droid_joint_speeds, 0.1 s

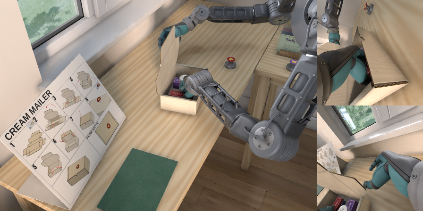R joints 0 32 -11 102 74 -39 24, 535 -176 118, 9 86 -51, 99 -11 -1, 25, tips 15 19 125, 15 74 125, 6 44 74, -10 41 66. L joints 20 35 -57 107 43 -40 -55, 443 23 15, 51 -7 -85, 10 99 -2, 33, tips 10 -13 124, 13 -80 125, 7 -43 71, -10 -40 63. Torso joints 371. Base. Camera 320 1049 873, 16 -74 -66, -98 -19 -2

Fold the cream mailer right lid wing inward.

[0.00, 0.00, 0.00, 0.00, 0.00, 0.00, 0.00, 0.74, 0.000, 0.000, 0.000, 0.000, 0.000, 0.000, 0.000, 0.000, 0.000, 0.000, 0.000, 0.000, 0.00, 0.00, 0.00, 0.00, 0.00, 0.00, 0.00, 0.71, -0.001, 0.019, 0.001, 0.000, -0.018, 0.000, 0.000, 0.000, -0.013, 0.000, 0.000, -0.022, 0.000, 0.000, 0.000, 0.00]
